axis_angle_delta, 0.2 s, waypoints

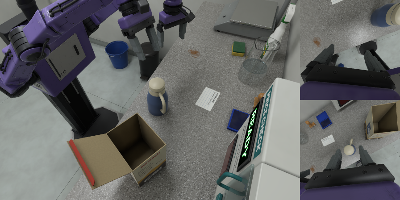R 592 -3 341, 44 -16 -88, -34 -94 0, 54. L 580 212 245, 0 0 -100, -55 -83 0, 94. Camera 838 -411 718, -32 51 -80, 88 47 -6

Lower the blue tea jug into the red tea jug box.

right position: 0.4 0.8 -4.9; rotation: -0.02 0.03 1.00 1.3; gripper: 8.6
left position: 0.0 0.0 0.0
